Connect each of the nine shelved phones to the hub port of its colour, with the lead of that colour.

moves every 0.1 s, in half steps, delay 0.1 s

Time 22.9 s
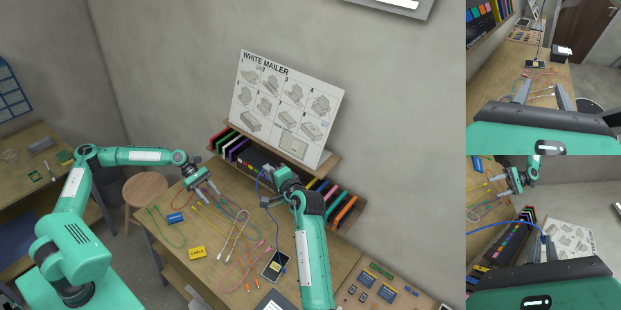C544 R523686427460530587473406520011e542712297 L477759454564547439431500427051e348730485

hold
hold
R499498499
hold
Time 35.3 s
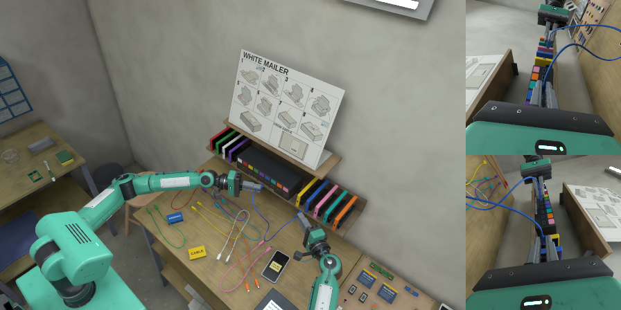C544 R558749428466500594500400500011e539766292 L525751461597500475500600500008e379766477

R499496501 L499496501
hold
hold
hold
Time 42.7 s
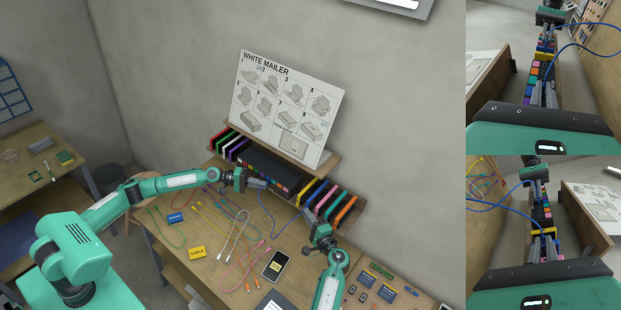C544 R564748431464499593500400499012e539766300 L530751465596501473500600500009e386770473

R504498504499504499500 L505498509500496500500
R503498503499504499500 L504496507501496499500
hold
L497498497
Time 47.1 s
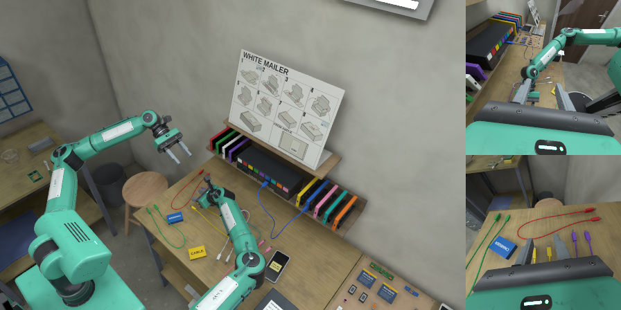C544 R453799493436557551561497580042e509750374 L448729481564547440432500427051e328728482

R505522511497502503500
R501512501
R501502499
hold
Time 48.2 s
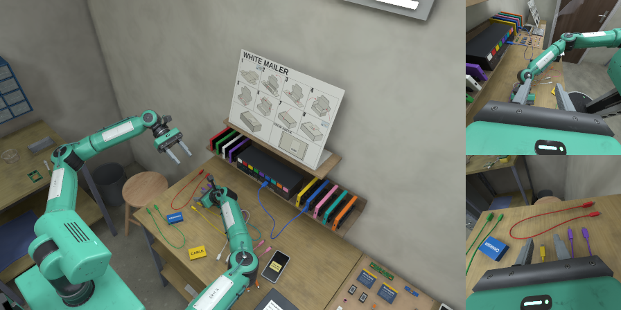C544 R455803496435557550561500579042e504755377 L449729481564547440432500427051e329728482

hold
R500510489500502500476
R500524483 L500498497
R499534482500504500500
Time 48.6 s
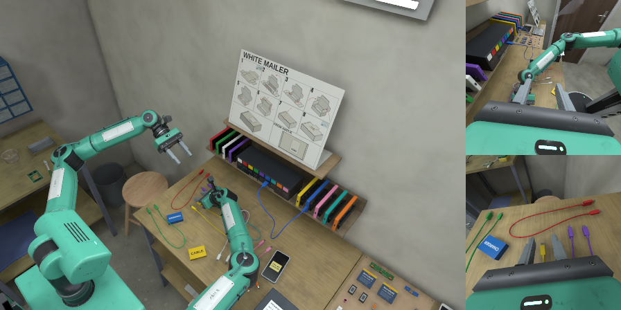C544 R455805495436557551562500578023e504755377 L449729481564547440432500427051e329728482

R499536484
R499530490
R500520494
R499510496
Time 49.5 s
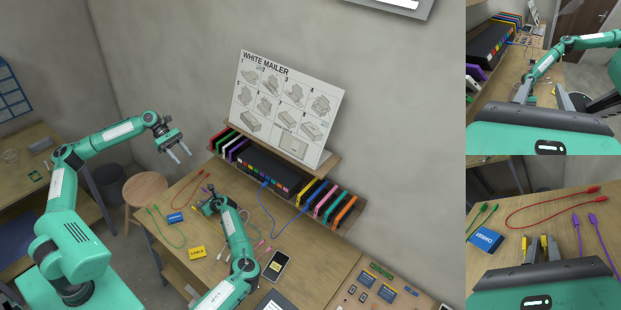C544 R455813492436557552563500577017e505761374 L449729481564547440432500427051e329728482

hold
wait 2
R501496499
R501490499
R501476499
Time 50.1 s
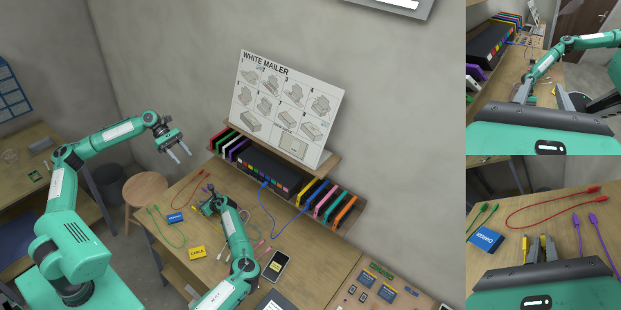C544 R455813492436557552563500577011e505761374 L449729481564547440432500427051e329728482

R500462497e505474506
R499466496
R500482497
hold
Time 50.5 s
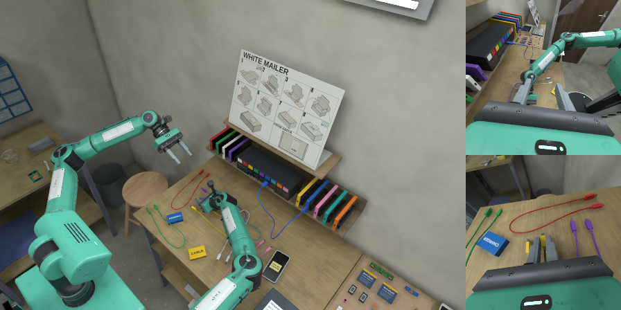C544 R455807493437557552563500577011e507756375 L449729481564547440432500427051e329728482

hold
hold
R499486496
R500474494
R506454492500504503500
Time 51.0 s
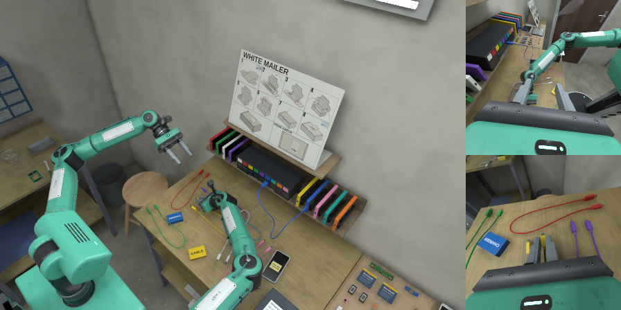C544 R455806493436557552563500577011e507755374 L449729481564547440432500427051e329728482

R510436485501508507500
R516420476501510510500
R522408471501512516500
R524402467501514518500
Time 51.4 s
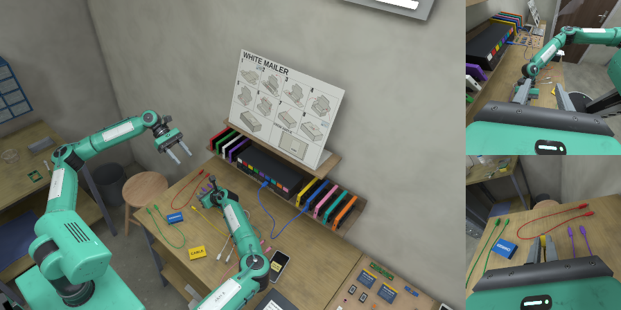C544 R458793490437554555567503574011e514748370 L449729481564547440432500427051e329728482

R526402464501516518500
R528402463500516517500
R528404463501516518500e537446452 Le503502500
R528402463501516518500e532448453
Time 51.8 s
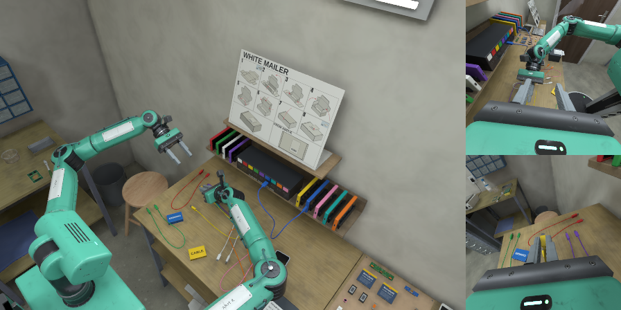C544 R463772483438546563575512565011e525737359 L449729481564547440432500427051e329728482

R528402463501516518500
R528402463501518518500
R528406463501518518500
R525414468501514516500
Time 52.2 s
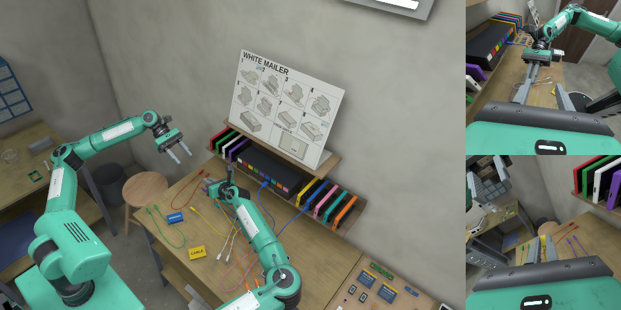C544 R470751475441537572581523554011e532724347 L449729481564547440432500427051e329727482

R522428471501512513500
R516448479500508508500
R509468486500504506500
R503484492
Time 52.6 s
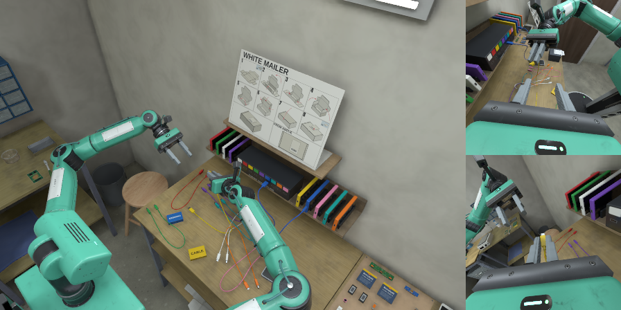C544 R475735469445531578583531546011e534714338 L449729481564547440432500427051e329727482

R502494496501502501500
hold
R500498497500500500500
hold
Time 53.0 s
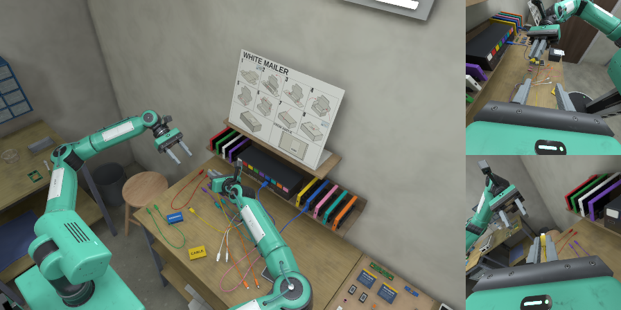C544 R475733468446530578583532545011e535713337 L449729481564547440432500427051e329727482

hold
R504486493500502503500
R507472487501504504500
R513452479501508507500
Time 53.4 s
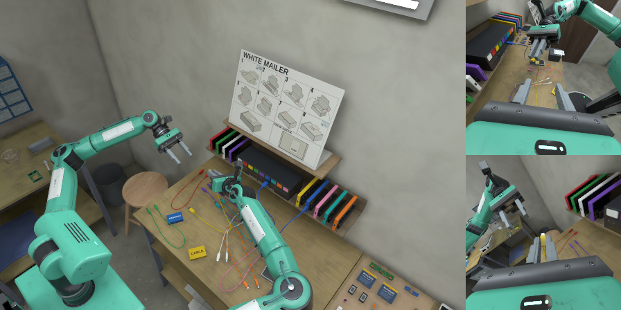C544 R475732468446530579583533545011e535713337 L449729481564547440432500427051e329727482

R519434474500512511500
R526416467501514516500
R528406463501516518500
R531402463500518517500
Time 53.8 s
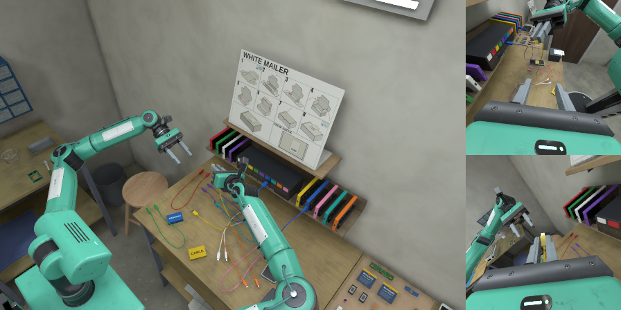C544 R480719463450525583583540538011e535704329 L449729481564547440432500427051e329727482

R528404463500516517500
R523412470501514516500
R519422476501512510500
R512430483500508506500
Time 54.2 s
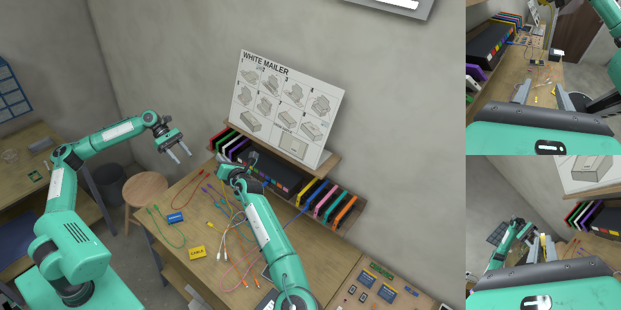C544 R486698456458519589582551528011e533691317 L449729481564547440432500427051e329727482

R506440489500504503500
R502444496
R500440497
R500428497
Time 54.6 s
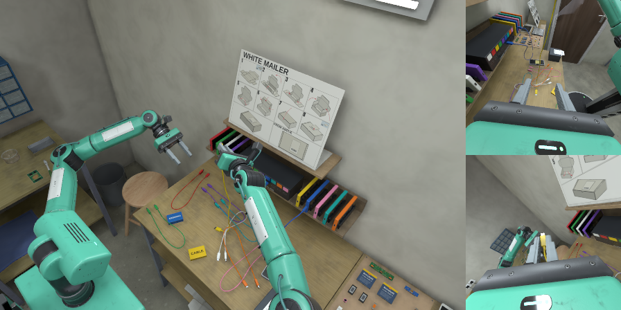C544 R488684454461518590581553525011e529683314 L449729481564547440432500427051e329727482

R499418496
R499406496e473468509
R500398497e469466513
R500396497e470466518 L502498496500502500500
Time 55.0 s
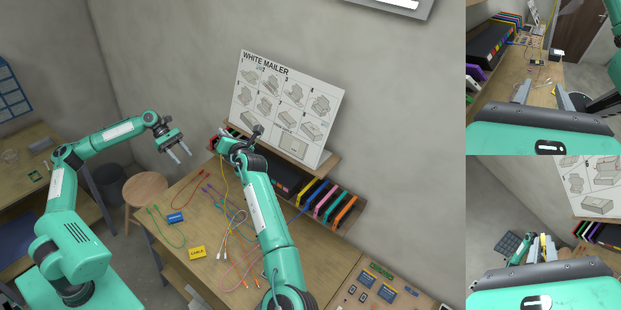C544 R488667454461518590581553525011e524676314 L449729481564547440432500427051e329727482

R500394497e468466522 L509500495500504500500
R500394497 L524506488500510500500
R500394497 L543512481500516500500
R501394499 L563516476500524500500
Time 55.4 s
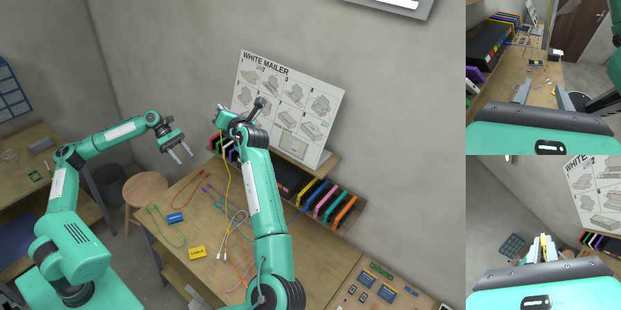C544 R487643454461518590581553525011e517668318 L451730480562547437429500430051e332728483

R503396497 L576520470501530501500
R502406496 L576520470501530501500
R500420494 L566518474500526500500e606518499
R496440496 L547512480501518499500e585520497
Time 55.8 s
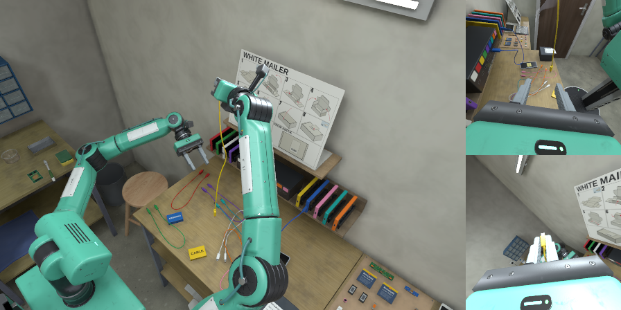C544 R488621454461518590581553525011e508662326 L467734475547547426416500446051e354729485

R496464496 L529506487501510499500e554510496
R499482496 L512500492500506500500
hold
hold
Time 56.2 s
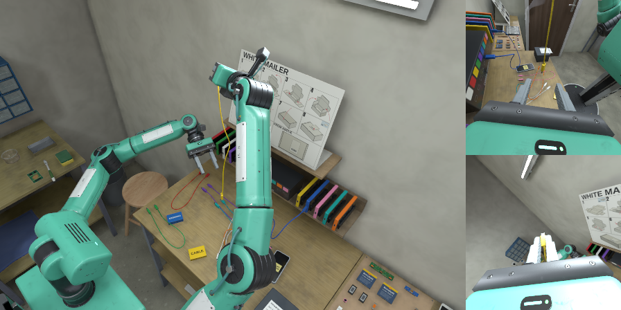C544 R487612454461518590581553525011e502659330 L474737472539547421411500455051e366731485

hold
hold
hold
R499500496 L499498499
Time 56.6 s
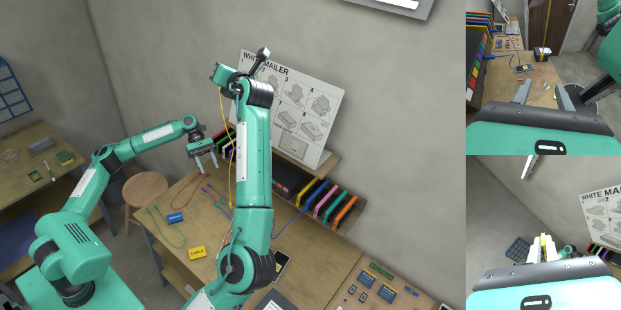C544 R488612454461517590581553525011e503659330 L474737472539547421411500455051e367731485

hold
L499498499
hold
hold
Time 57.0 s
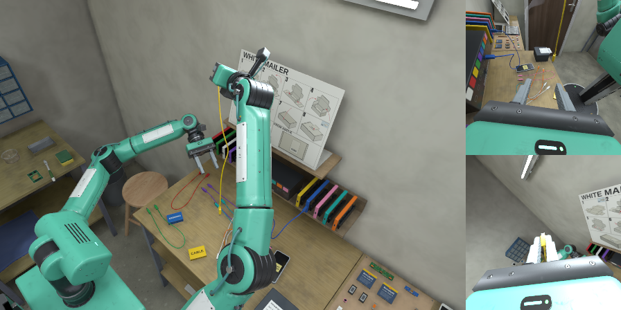C544 R488612454461517590581553525011e503659330 L474737472539547421411500455051e366731485

hold
hold
hold
hold
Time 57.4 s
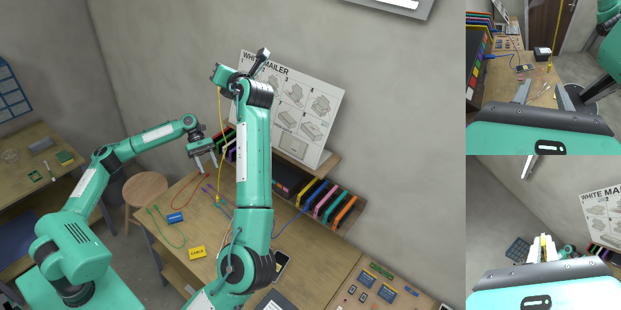C544 R488612454461517590581553525011e503659330 L474737472539547421411500455051e366731485

hold
hold
hold
hold
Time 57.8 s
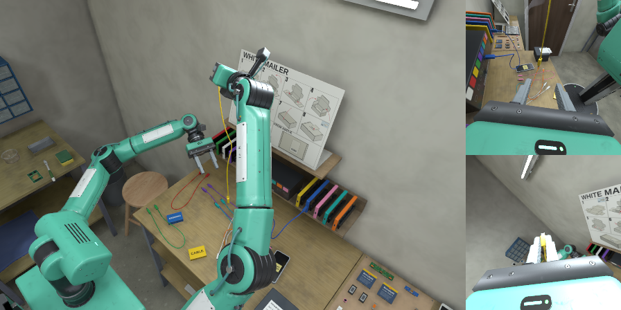C544 R488612454461517590581553525011e503659330 L474737472539547421411500455051e366731485

hold
hold
hold
hold
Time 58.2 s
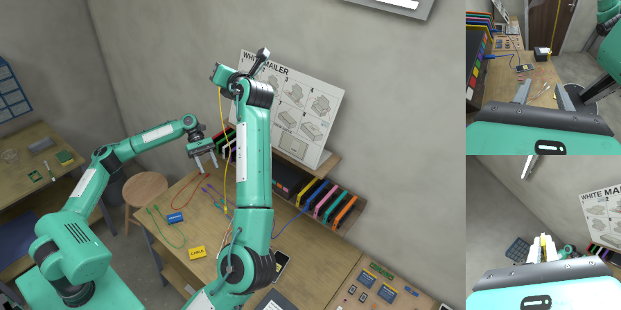C544 R488612454461517590581553525011e503659330 L474737472539547421411500455051e366731485

hold
hold
hold
hold
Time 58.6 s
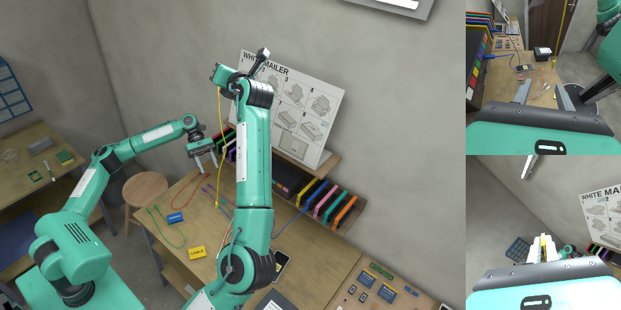C544 R488612454461517590581553525011e503659330 L474737472539547421411500455051e366731485

hold
hold
hold
hold
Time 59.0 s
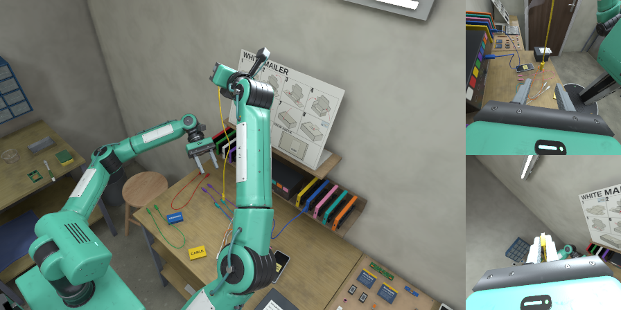C544 R488612454461517590581553525011e503659330 L474737472539547421411500455051e366731485

hold
hold
hold
hold
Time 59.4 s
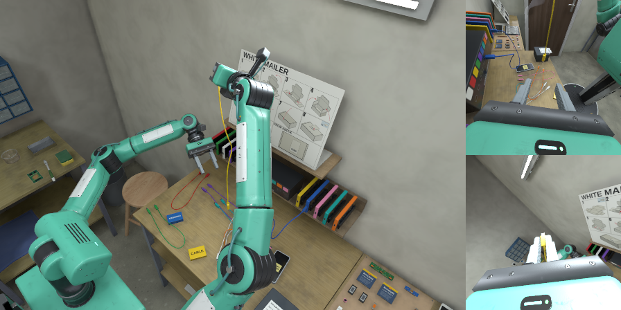C544 R488612454461517590581553525011e503659330 L474737472539547421411500455051e366731485

hold
hold
hold
hold
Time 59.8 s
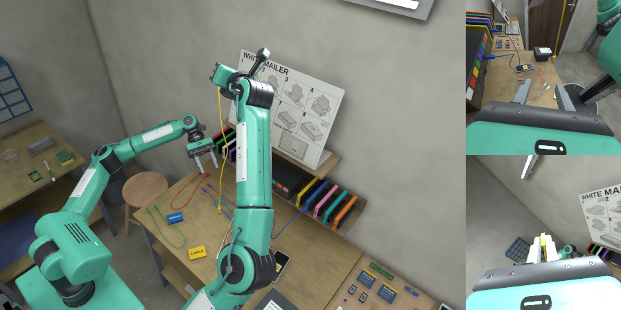C544 R488612454461517590581553525011e503659330 L474737472539547421411500455051e366731485

hold
hold
hold
hold
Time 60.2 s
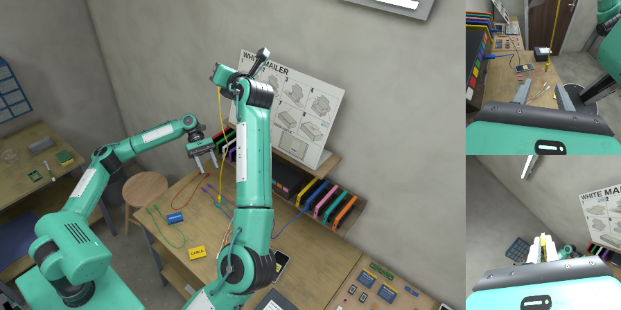C544 R488612454461517590581553525011e503659330 L474737472539547421411500455051e366731485

hold
hold
hold
hold
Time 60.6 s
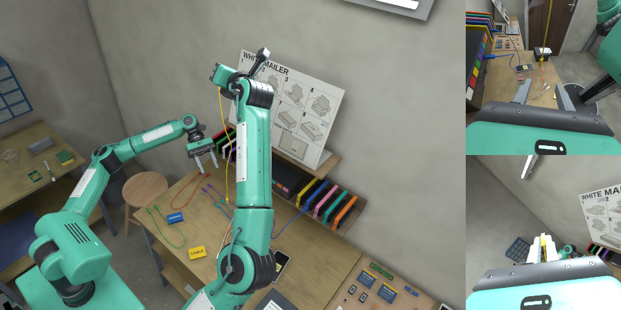C544 R488612454461517590581553525011e503659330 L474737472539547421411500455051e366731485

hold
hold
hold
hold
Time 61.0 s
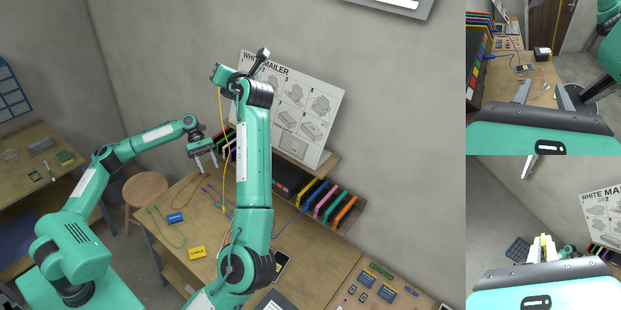C544 R488612454461517590581553525011e503659330 L474737472539547421411500455051e366731485

hold
hold
hold
hold
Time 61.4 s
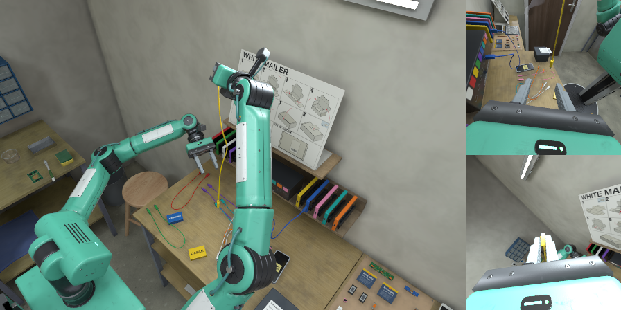C544 R488612454461517590581553525011e503659330 L474737472539547421411500455051e366731485

hold
hold
hold
hold
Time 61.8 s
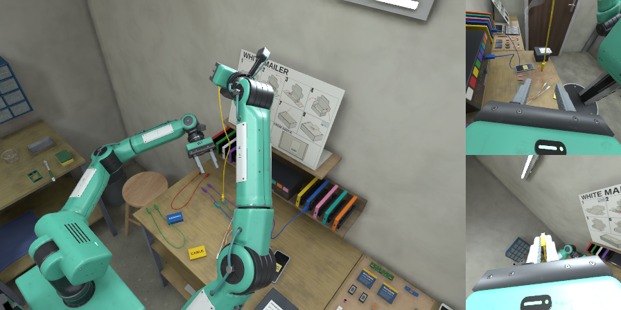C544 R488612454461517590581553525011e503659330 L474737472539547421411500455051e366731485

hold
hold
hold
hold
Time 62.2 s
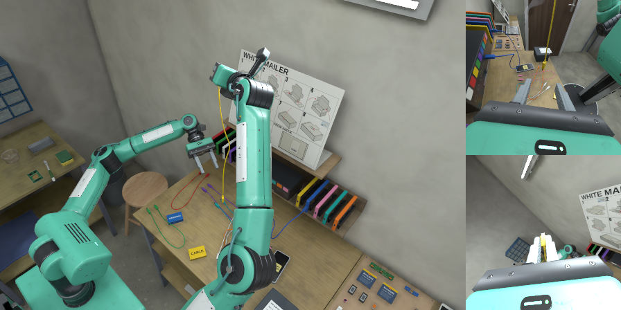C544 R488612454461517590581553525011e503659330 L474737472539547421411500455051e366731485

hold
hold
hold
hold
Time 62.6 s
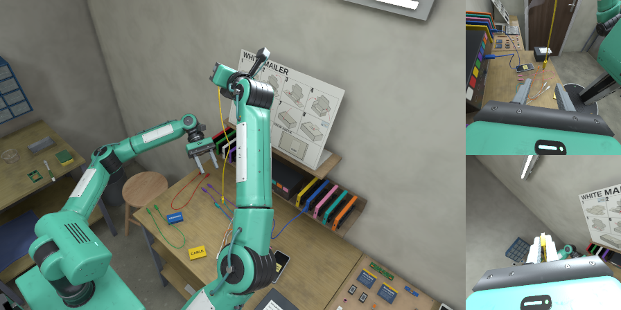C544 R488612454461517590581553525011e503659330 L474737472539547421411500455051e366731485

hold
hold
hold
hold
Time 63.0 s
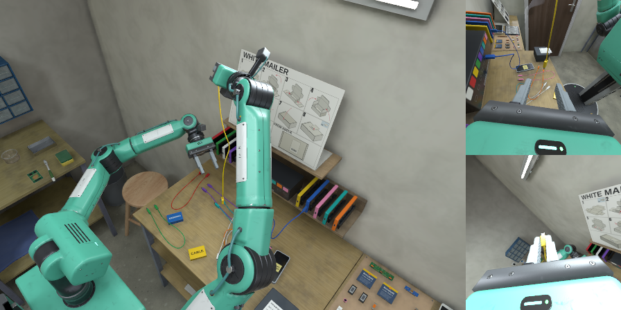C544 R488612454461517590581553525011e503659330 L474737472539547421411500455051e366731485

hold
hold
hold
hold
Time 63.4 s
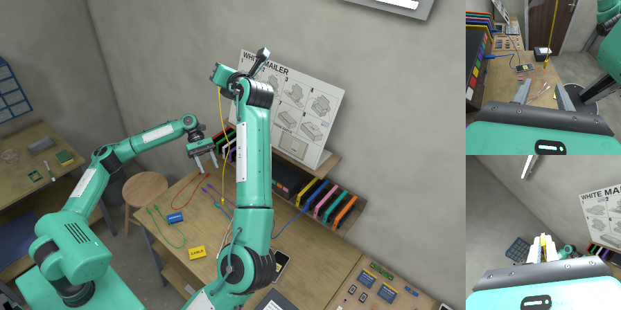C544 R488612454461517590581553525011e503659330 L474737472539547421411500455051e366731485

hold
hold
hold
hold
hold
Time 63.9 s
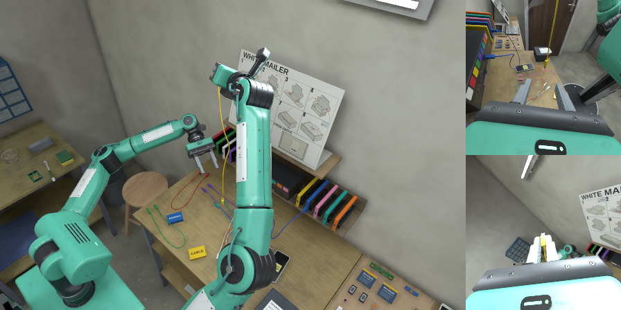C544 R488612454461517590581553525011e503659330 L474737472539547421411500455051e366731485

hold
hold
hold
hold
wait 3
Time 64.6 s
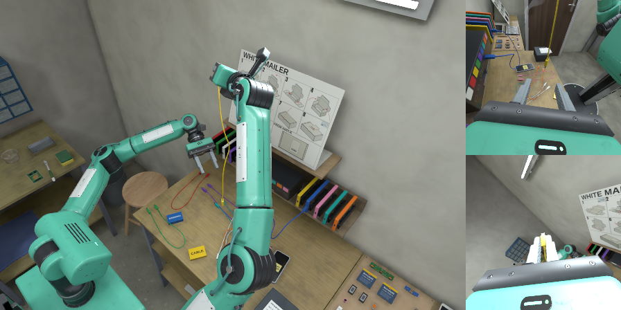C544 R488612454461517590581553525011e503659330 L474737472539547421411500455051e366731485

R497498497500496500500 L503504483500500500489
R496498496500490500500 L511510465501502501500
R494500497501488501500 L523520443504504502500
R496500496501488501500 L533528422504506502500
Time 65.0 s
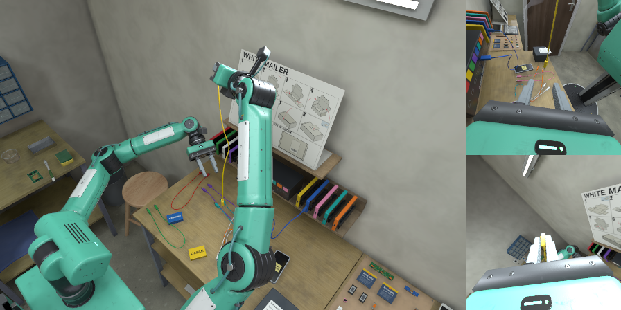C544 R487612454457517588580553529011e503660332 L476738467538548421410500456040e367732485

R496498496500492500500 L535530409503506503500e530508494
L535528412503504503500e534504495
L529524423504504502500e534504492
L523522437
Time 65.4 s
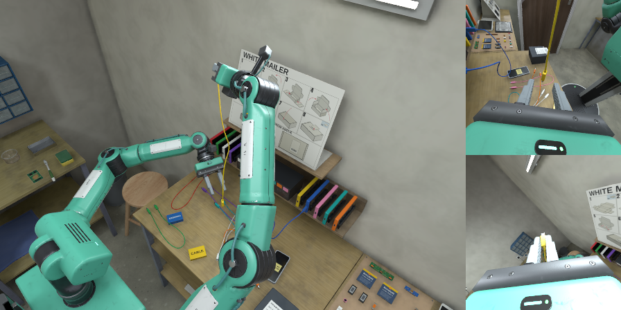C544 R486612454452517586578553532011e503661334 L484745449534551421408499460040e372733484

L515512455
L509506472500500500500
L505502487
L500500494
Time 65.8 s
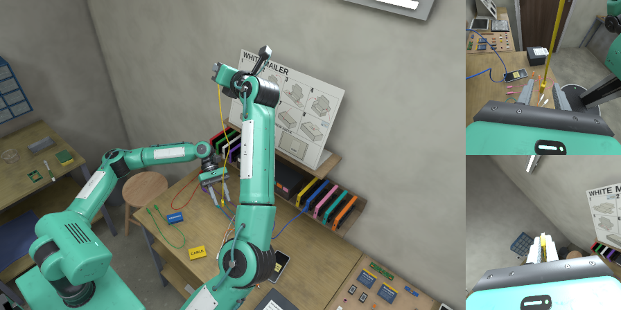C544 R486612454452517586578553532011e503661334 L487748440533551421408499461040e376735483

hold
hold
hold
hold
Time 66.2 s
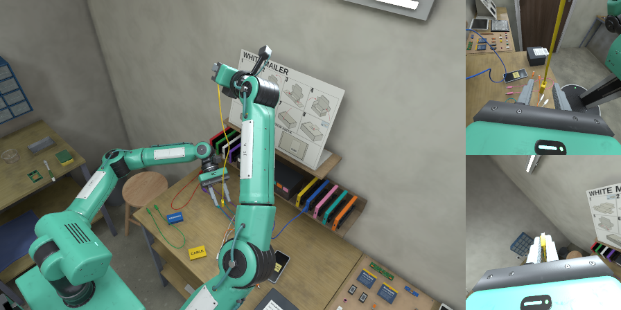C544 R486612454452517586578553532011e503661334 L487748440533551421408499461040e376735483

hold
R497498497
hold
hold
hold
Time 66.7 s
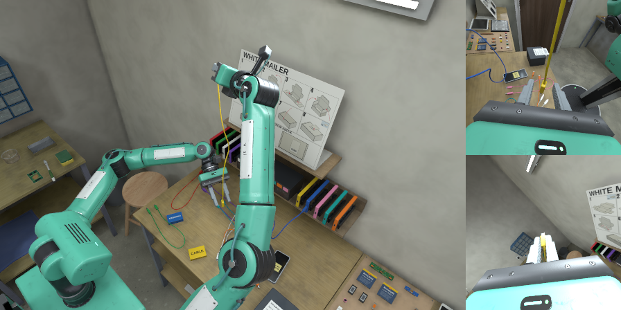C544 R486612454452517586578553532011e503661334 L487748440533551421408499461040e376735483

hold
L500498497500500500460
L499496496
L499496496
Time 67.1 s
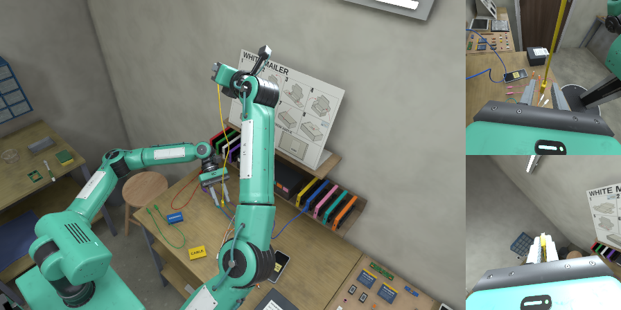C544 R486612454453517586578553532011e503661334 L487748440533551421408499461023e377735483

hold
hold
hold
hold
R502510493500500503500 L500500500503500497500
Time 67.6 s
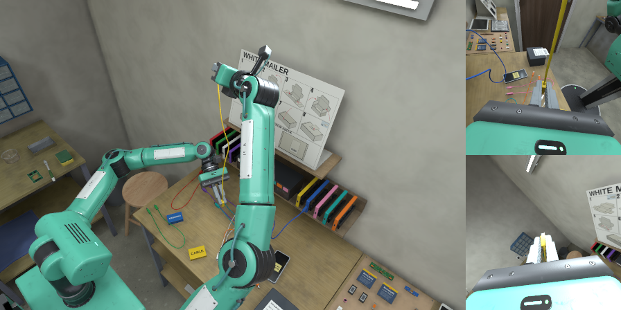C544 R486612454453517586578553532011e503661334 L487748440533551421408499461008e377735483

R507524490500502506500 L503500503504500493500
R520542486501506510500 L505500506507498487500
R527562482500510514500e550522445 L505502509513496482500
R533580477498512518500 L507504513516494476500
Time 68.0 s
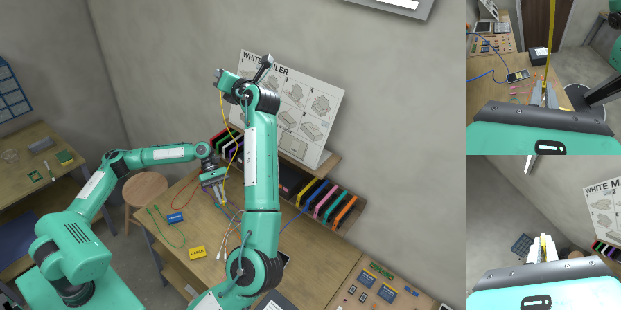C544 R489618453454515588576557531011e509664329 L488748441536552423408505460008e376735483

R535590476499512520500 L508502514516494474500
R537594476499514520500 L508502517518494472500
R539596477498514521500 L509504519518494472500
R537594476499512520500e525524474 L508502517518494472500e479506504
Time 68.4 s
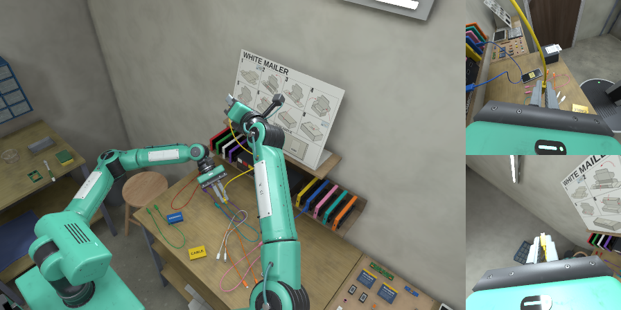C544 R497638448461509592570568523011e520671313 L490750445550553432413528458008e370737484

R537594476499512520500e532538453 L508502517519494474500
R537594476499514520500e537544457 L507500516518494472500
R537594476499514520500e531542463 L508500517518494472500
R537596478498514521500 L508502517518494472500
